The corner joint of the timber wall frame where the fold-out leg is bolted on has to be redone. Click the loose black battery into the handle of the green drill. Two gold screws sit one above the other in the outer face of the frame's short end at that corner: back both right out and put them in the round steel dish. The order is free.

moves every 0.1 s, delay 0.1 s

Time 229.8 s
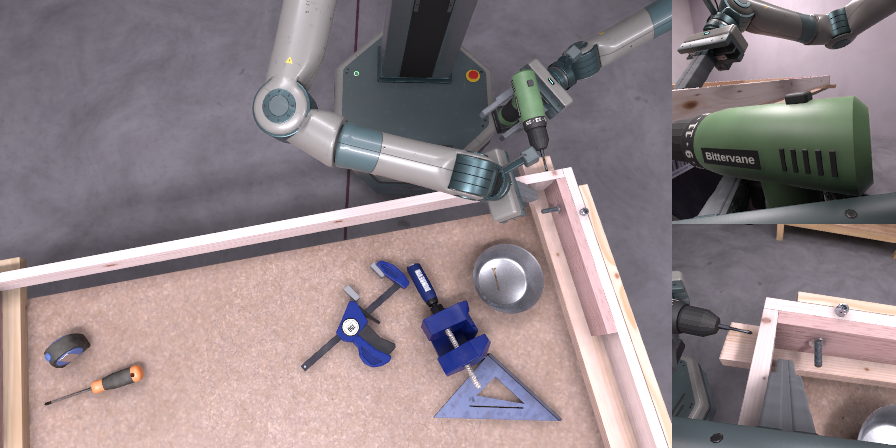C574 R597751335566574512518499402000e473703360 L582759379420503440440491580057e707733460

L501498500
L501498499
L500498498
L500499497
L500499497
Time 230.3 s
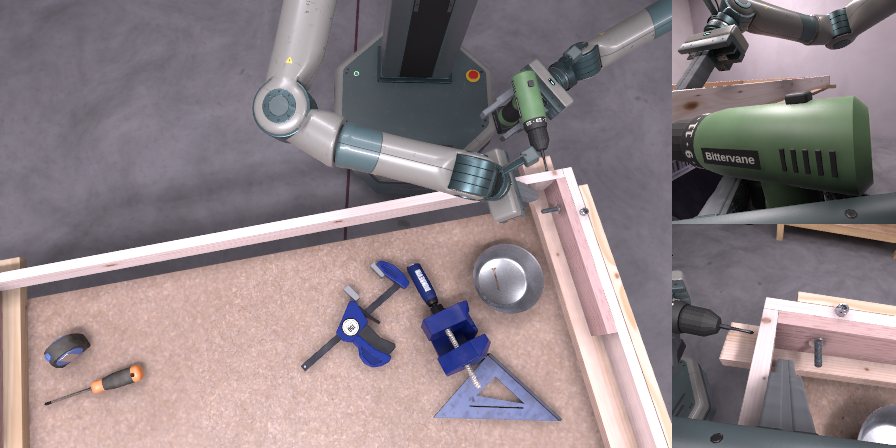C574 R597751335566574512518499402000e473703360 L582759379420503441441491580057e707733459

L501499497
L501499498
L501499499
hold
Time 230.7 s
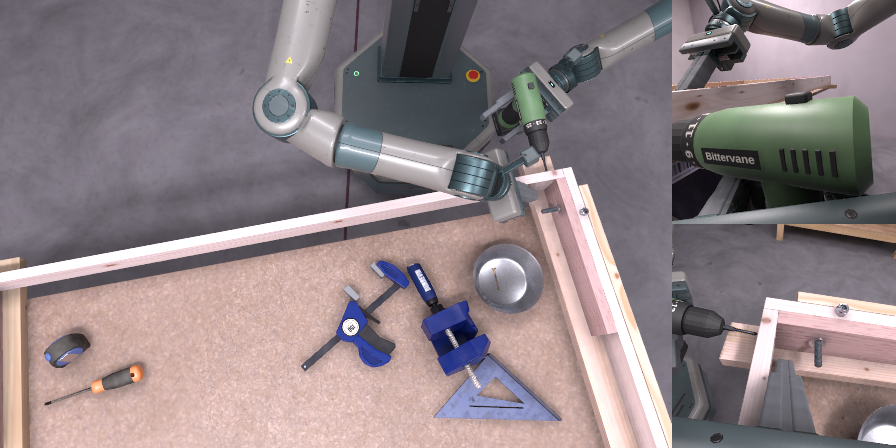C574 R597751335566574512518499402000e473703360 L582759377420503441441491580057e706733458

hold
L501499500
L501499499
L501500497
L501500496
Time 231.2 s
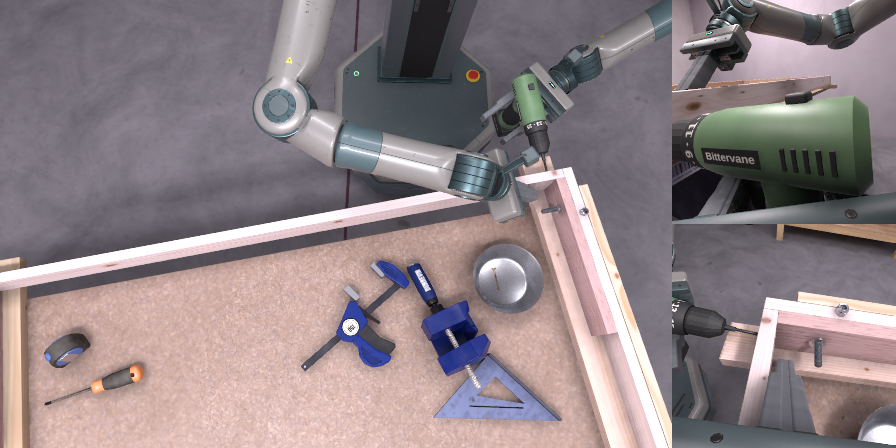C574 R597751335566574512518499402000e473703360 L582759377420503441440491580057e706733458

L501500496
L502499497
L502499498
L501499498
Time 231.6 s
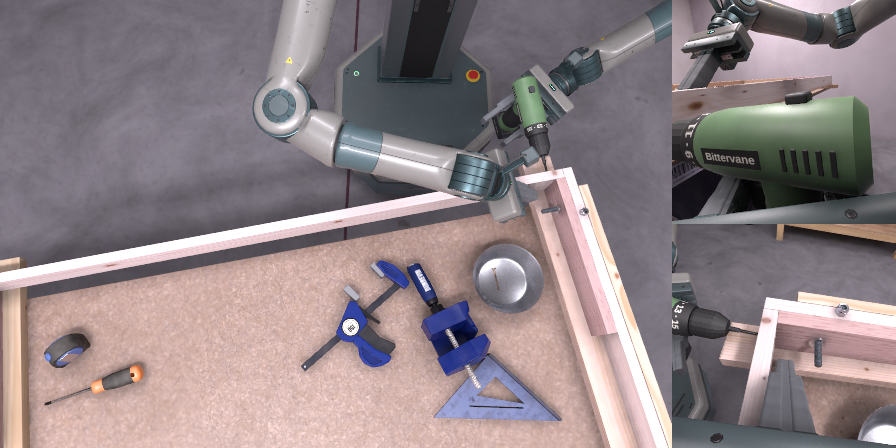C574 R597751335566574512518499402000e473703360 L582759375420503440440491580057e706733457

L501499498
hold
hold
R499498506 L502499497501499498500
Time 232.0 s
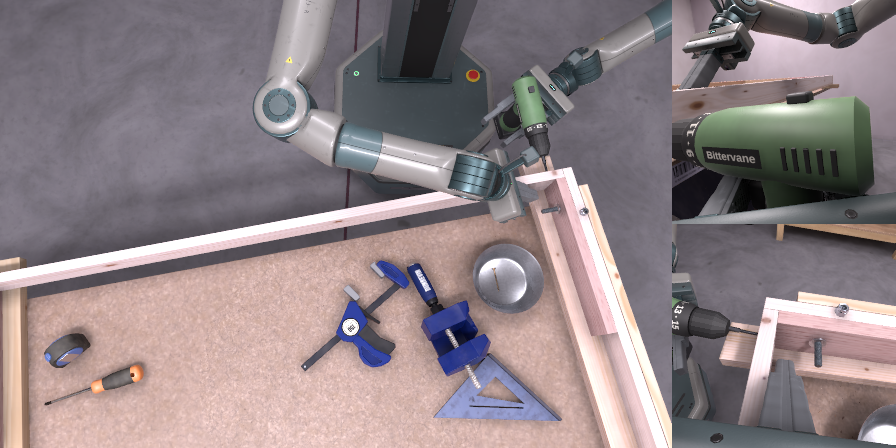C574 R597751335566574512518499402000e473703360 L582759375420503440440491580057e706733457

R499498507500501501500 L503499496501497498500
R499497509 L504498494502495498500e481518535
R499497510 L507498495502494498460e472524549
R499497511 L508498495502495498460e466527554
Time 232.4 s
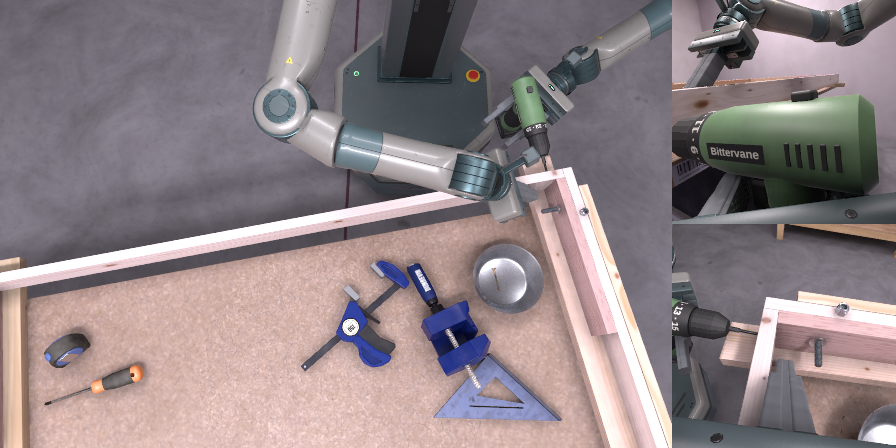C574 R597751335566574512518500402000e473703360 L583760374423504437437491577057e704736462

R499497512 L509498494501496498490e465525547
R499497513 L505498493501498499490e473518529
R499497514 L501498494502500500490e481513514
R498497515 L500497494502500501490
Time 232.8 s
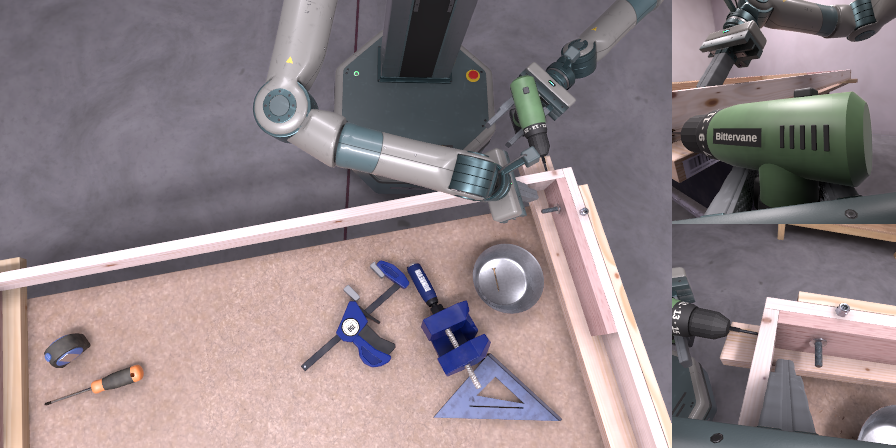C574 R597751335566574512518500402000e474703360 L585760374427505432431493572050e692744481

L501497493502499500500
R498497516 L503497492502498501500
L505497491502497501500
L505496491502497501500
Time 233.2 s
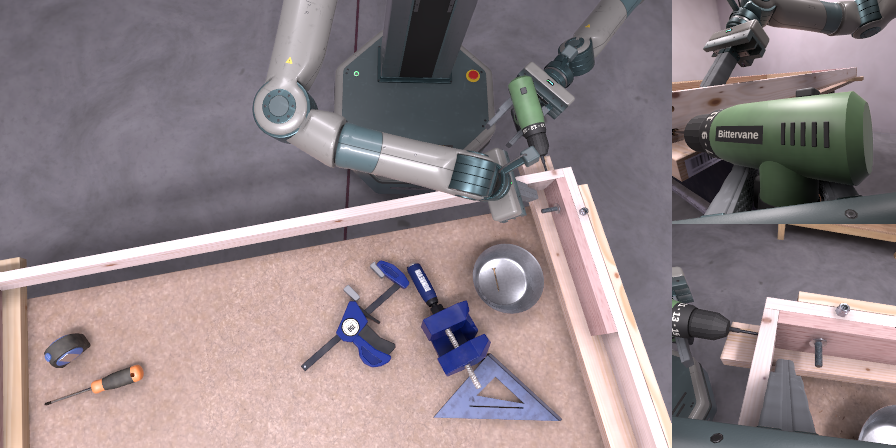C574 R597751335566574512518500402000e473703360 L585760374430506429429494570050e684748489

R498497516 L504496491
hold
hold
hold
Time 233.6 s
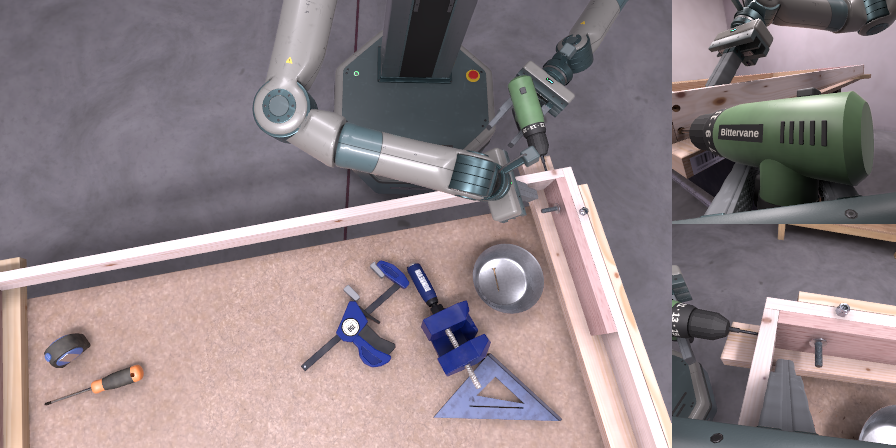C574 R597751335566574512519500402000e473703360 L586760373432507427427495568050e678750494

hold
R498497517 L502496490503500503500
R498497518 L503495488502499503500
R498497519 L505495486502498503500
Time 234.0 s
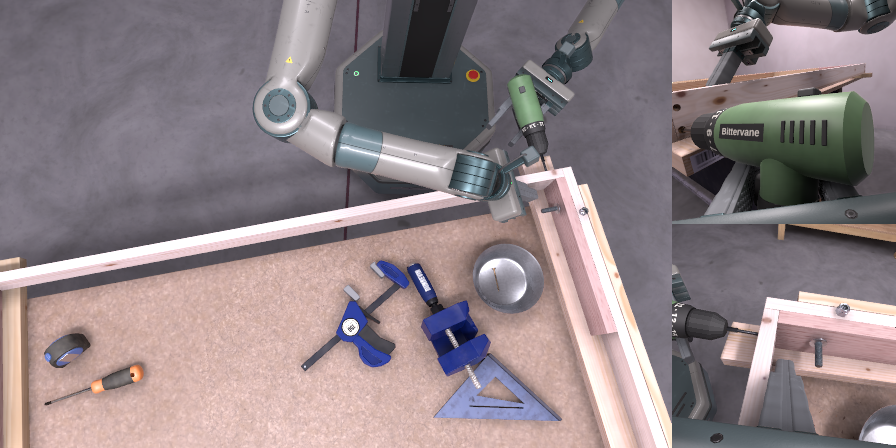C574 R597751335566574512519500402000e473703360 L586760374433508426426495567051e676751496

R498497520 L506495484502498503500
hold
L503494483502501503490
L502495483502503502490
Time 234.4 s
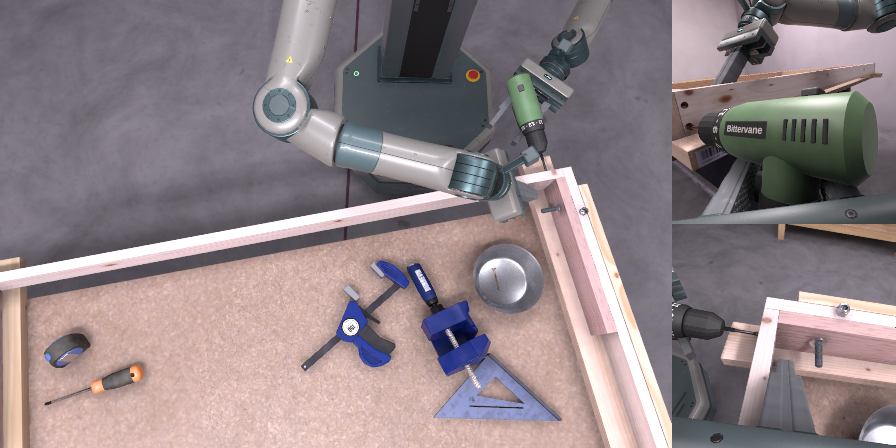C574 R597751335566574512519500402000e473703360 L587760374437507423423495563054e671752501

L502495483502503502490
R499498502500500500500 L499499501500500500490
hold
L498498500
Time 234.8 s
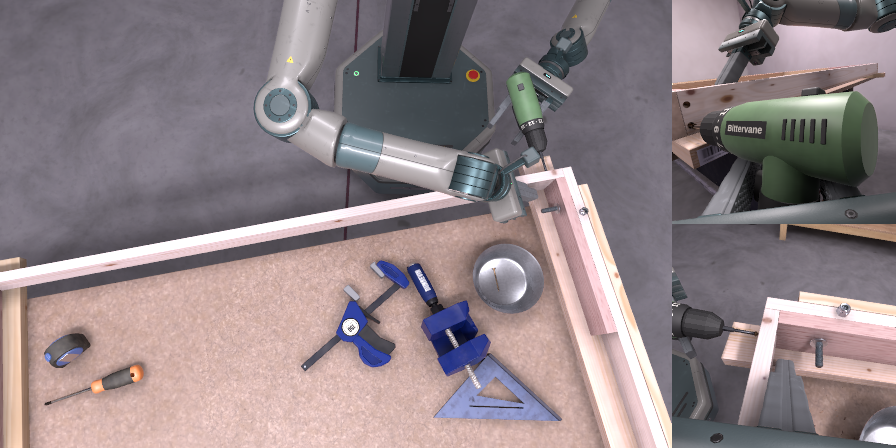C574 R597751336566574514520501402000e474703360 L588760375438507422421495561052e670751502

L498498499500502499490
R498499501 L499498499501501499490
L499498499501501499490
L499498499501502500509
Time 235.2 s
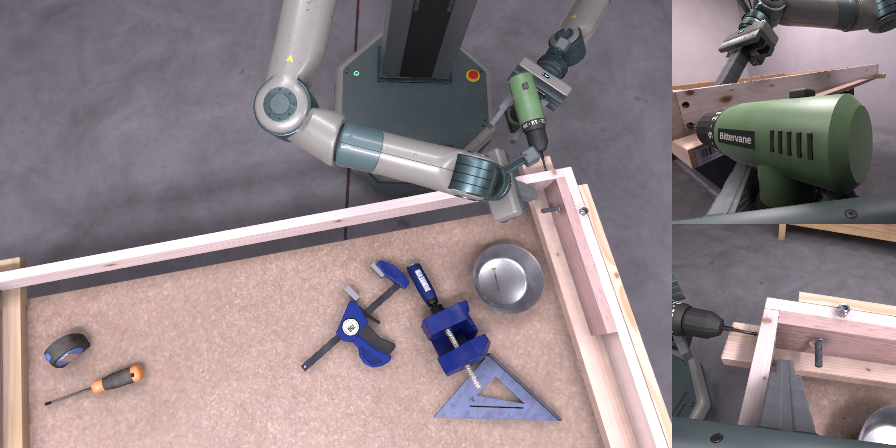C574 R597751335566574513519500402000e474703360 L587760375438506422421495562048e671751501

R499499503 L497498499502506501500
R499499504499501500500 L495497500502510501500
R499499505 L495495500503512502500
R499498506 L495496499503512502500
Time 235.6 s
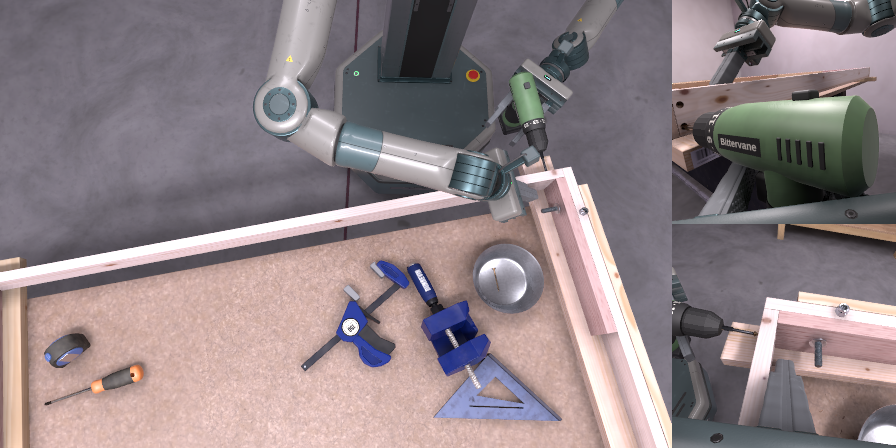C574 R597751335566574512518499402000e474703360 L586760375433506426426493567058e678750496

R499498506500501500500 L497497498503509501500
hold
hold
L501499496501503499507
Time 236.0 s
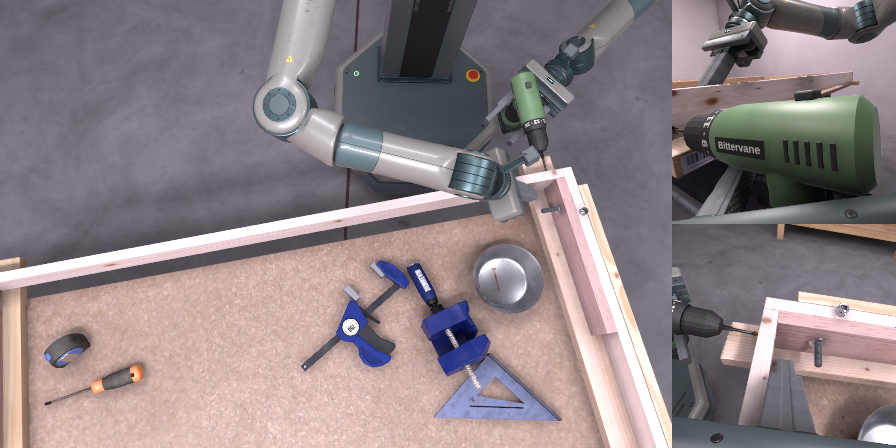C574 R597751335566574512518499402000e473703360 L585759376428505431431491572060e692744483

hold
hold
R499498506
hold
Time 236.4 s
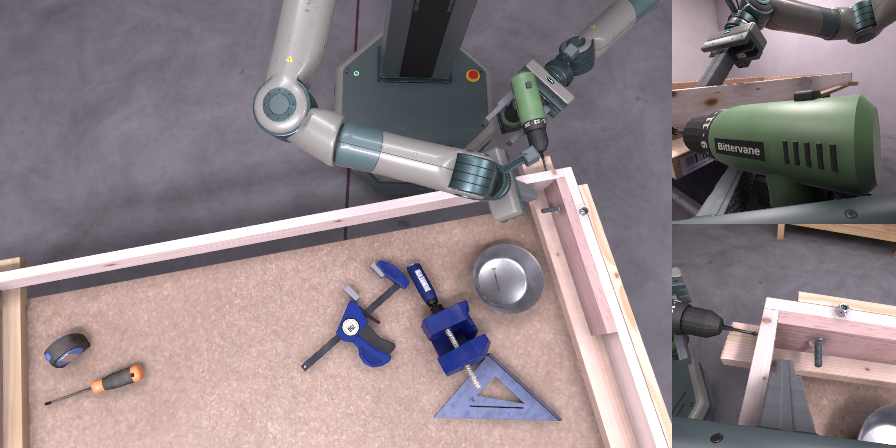C574 R597751335566574512518499402000e473703360 L585759376428505431431491572060e693743481

hold
R499498507 L501499496502503499490
L500499496
R499498508 L500499494502503499460
L499499494502504499490
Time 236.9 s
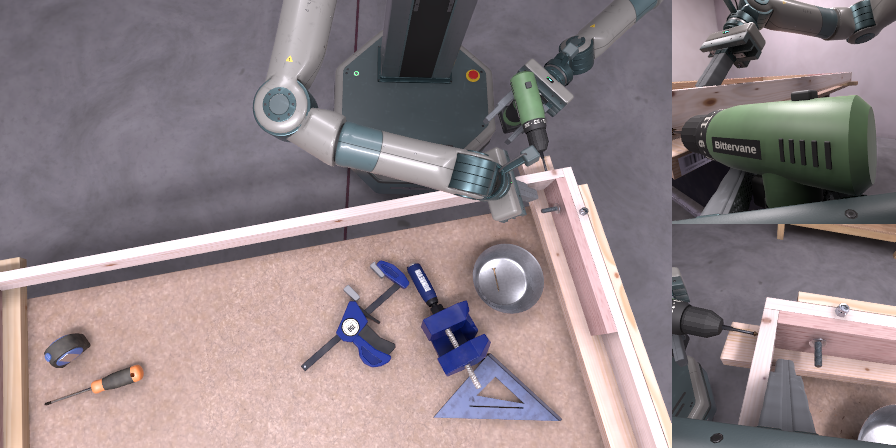C574 R597751335566574512518499402000e474703360 L584759376427505431431491572055e693743481

R499499509 L499498493502503499490
L500498493502502499490
L501498493502501499490
L503499493502501499490
